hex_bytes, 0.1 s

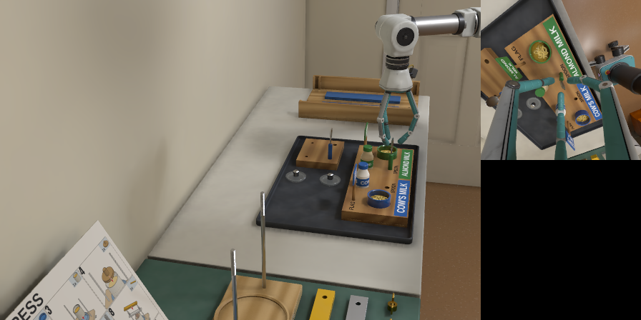R 391 712 1568, 0 100 -4, 25 -3 -97, 31, tips 0 -22 199, 19 11 199, -19 11 199. Base. Camera 836, -1 44 90, 100 3 0

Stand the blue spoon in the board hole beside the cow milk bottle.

7977AB71A800800800D24800800800800800800800800800800800800
